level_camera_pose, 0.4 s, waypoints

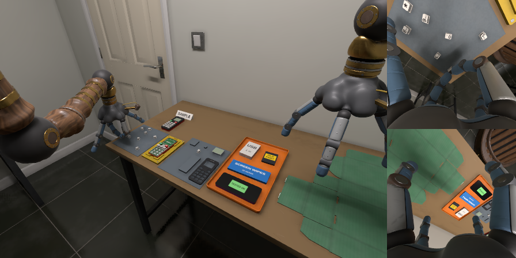R 333 313 397, 0 100 0, -78 0 63, 195, tips 0 -110 179, 109 0 179, 0 109 179, -109 0 179. L -379 518 784, 0 100 1, 81 1 -58, 7, tips 0 13 163, 143 0 160, 0 -13 163, -138 0 165. Base. Camera 1358, -3 53 85, 100 5 0
R583578349500600500422500563195t500500500i500500500m500500500r500500500 L405630446500600501581501442007t500500500i500500500m500500500r500500500 B500500500

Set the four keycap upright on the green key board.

L416629442500600506525506403005t500499500m500501499r495500496
